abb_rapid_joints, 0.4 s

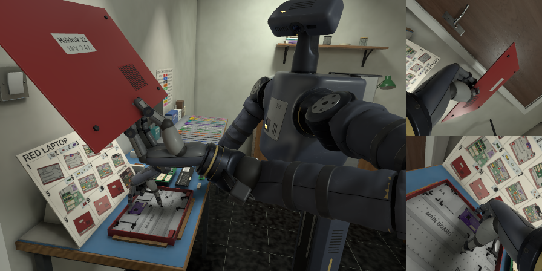R joints 26 13 -41 104 2 -88 43, 529 -65 35, 0 -1 -100, 100 -2 0, 64, tips 15 -12 123, 15 91 128, 6 43 74, -10 40 66, -21 39 60. L joints 47 90 -67 139 -55 -55 -60, 478 321 445, 49 -14 86, -87 3 50, 0, tips 15 -41 124, 21 -53 125, 4 -50 125, -11 -47 118, -28 -53 108. Torso joints 708. Base. Camera 416 723 522, -11 -95 -29, -99 10 4
T_ROB_R: MoveAbsJ [25.8,12.9,-41.1,104.0,1.8,-88.0,43.2], vmax, fine, tool0;
T_ROB_R: g_MoveTo 63.7;
T_ROB_R: Set_thumb [15.1,-11.7,123.0];
T_ROB_R: Set_index [14.8,90.6,127.6];
T_ROB_R: Set_middle [6.3,43.5,74.3];
T_ROB_R: Set_ring [-9.6,40.5,66.0];
T_ROB_R: Set_little [-21.5,39.2,59.8];
T_ROB_L: MoveAbsJ [47.3,90.4,-66.8,139.1,-54.8,-54.8,-60.4], vmax, fine, tool0;
T_ROB_L: g_MoveTo 0.0;
T_ROB_L: Set_thumb [15.2,-41.0,123.6];
T_ROB_L: Set_index [20.6,-53.4,124.5];
T_ROB_L: Set_middle [3.6,-50.1,125.0];
T_ROB_L: Set_ring [-11.2,-46.6,118.1];
T_ROB_L: Set_little [-27.5,-53.2,108.2];
Set_torso [707.8];
Set_base [0.0,0.0,0.0];

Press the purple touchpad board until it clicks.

T_ROB_R: MoveAbsJ [29.7,12.7,-37.3,108.6,4.2,-95.8,42.0], vmax, fine, tool0;
T_ROB_R: g_MoveTo 37.0;
T_ROB_R: Set_thumb [15.2,12.3,124.5];
T_ROB_R: Set_index [14.9,80.8,125.4];
T_ROB_R: Set_middle [6.3,43.5,74.4];
T_ROB_R: Set_ring [-9.7,40.5,66.1];
T_ROB_R: Set_little [-21.3,39.2,59.9];
T_ROB_L: MoveAbsJ [47.3,90.5,-66.8,139.2,-54.9,-54.9,-60.4], vmax, fine, tool0;
T_ROB_L: Set_thumb [14.5,-80.9,98.6];
T_ROB_L: Set_index [18.8,-31.6,113.2];
T_ROB_L: Set_middle [5.0,-38.7,118.6];
T_ROB_L: Set_ring [-10.9,-44.8,117.4];
Set_base [0.5,0.0,0.0];
